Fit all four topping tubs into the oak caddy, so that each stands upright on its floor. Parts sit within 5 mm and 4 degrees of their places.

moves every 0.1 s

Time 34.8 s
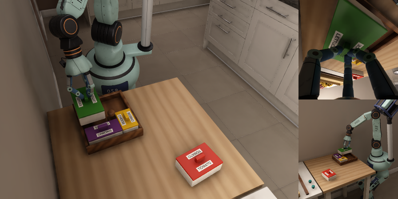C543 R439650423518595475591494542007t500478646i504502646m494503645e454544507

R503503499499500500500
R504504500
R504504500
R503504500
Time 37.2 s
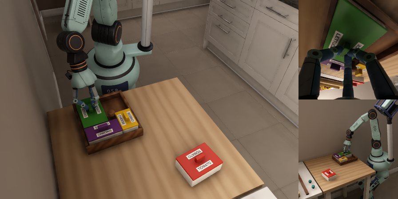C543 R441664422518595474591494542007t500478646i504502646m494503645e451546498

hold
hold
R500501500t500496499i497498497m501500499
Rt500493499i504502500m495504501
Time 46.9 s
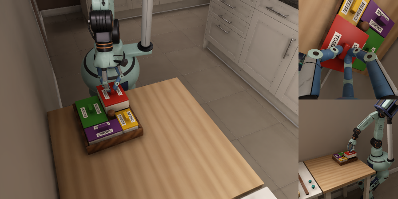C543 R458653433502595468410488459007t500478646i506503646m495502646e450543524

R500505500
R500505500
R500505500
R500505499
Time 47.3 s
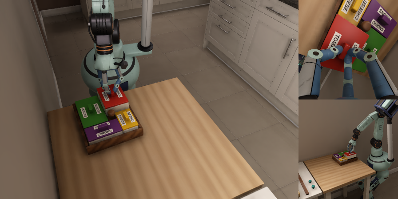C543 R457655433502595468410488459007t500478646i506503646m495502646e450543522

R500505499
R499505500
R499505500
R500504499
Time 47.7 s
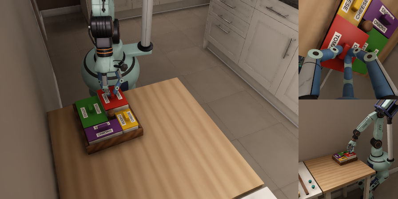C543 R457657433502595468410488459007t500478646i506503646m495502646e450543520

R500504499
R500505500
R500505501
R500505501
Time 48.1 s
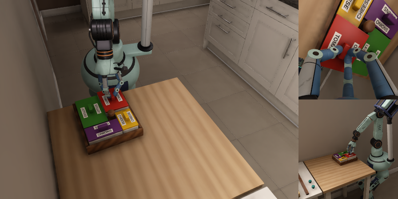C543 R457660433502595468410488459007t500478646i506503646m495502646e451543518

R500505500
R500505500
R500505501
R501505501
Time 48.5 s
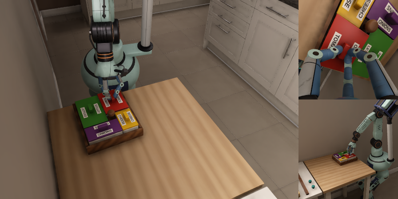C543 R457663433502595468410488459007t500478646i506503646m495502646e451543516

R501505501
R500503500
hold
hold
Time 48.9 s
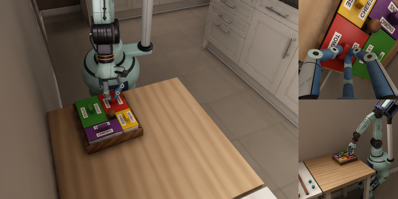C543 R457664433502595467410488459007t500478646i506503646m495502646e451544514

Rt500512495i484491489m516492489
R500501500t500493499i504503500m496503500
Rt500495498
Rt500495498i505503501m496503500
Rt500492500i504502501m496503501
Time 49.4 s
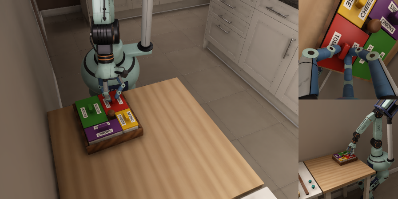C543 R457664433502595467410488459017t500472644i510505646m491505646e451544514

Rt500494502
Rt500497502
hold
hold
hold
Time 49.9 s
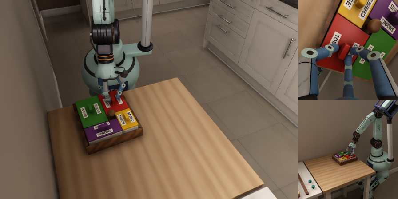C543 R457664433502595468410488459023t500468646i511506647m489506647e451544514

R500487501t500503500i513508500m486508500
R500473503t500498500i518511500m482510500
R499464510
R497460516
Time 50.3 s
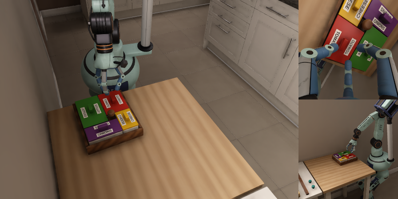C543 R457652436502594467410488459048t500467646i527516647m473515647e450543524

R496460524i504502500
R496465531m498501500
R495471536
R495477536
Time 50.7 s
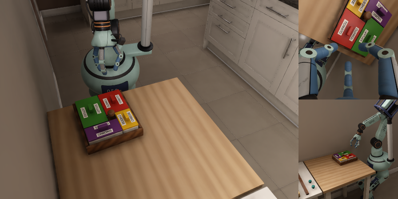C543 R455638449502594467410488459052t500466646i529517647m471517647e448548548

R496484531
R497490523
R498496512
R499499504
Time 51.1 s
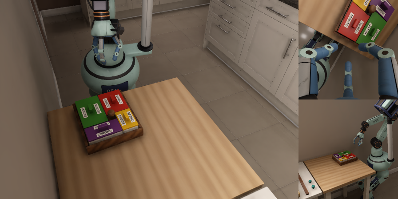C543 R454634458502594467410488459052t500466646i529517647m471517647e448553562

hold
hold
hold
hold
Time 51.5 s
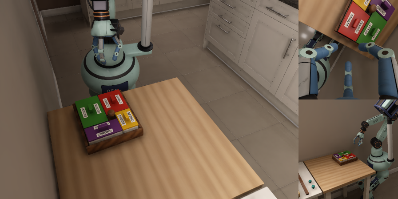C543 R454634458502595468410488459052t500466646i529517647m471517647e448553562

hold
hold
hold
hold
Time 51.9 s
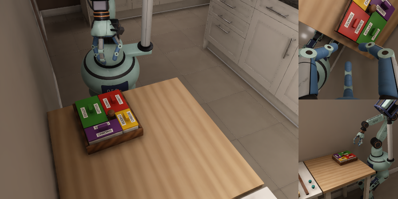C543 R454634458502595468410488459052t500466646i529517647m471517647e448553562

done
